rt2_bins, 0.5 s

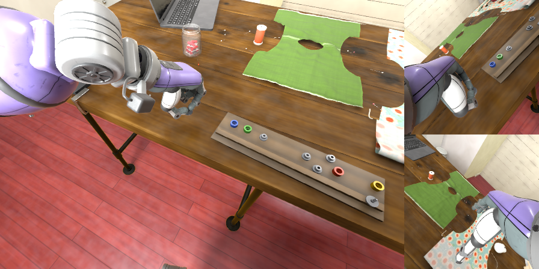R 500 -351 311, 0 0 -100, 100 0 0, 96, tips 15 -12 123, 21 106 124, 4 106 125, -13 107 122. L 445 99 52, 6 -4 -100, -81 59 -7, 0, tips 17 -37 106, 19 -54 108, 7 -43 70, -10 -41 62. Base. Head 11 55. Camera 182 14 354, 56 11 -82, 20 -98 0

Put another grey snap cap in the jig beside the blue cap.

0 128 128 128 128 128 128 0 128 128 128 128 128 128 128 128 128 128 128 128 151 220 128 128 128 158 255 128 128 128 128 128 128 128 128 128 128 128 128 128 128 128 128 128
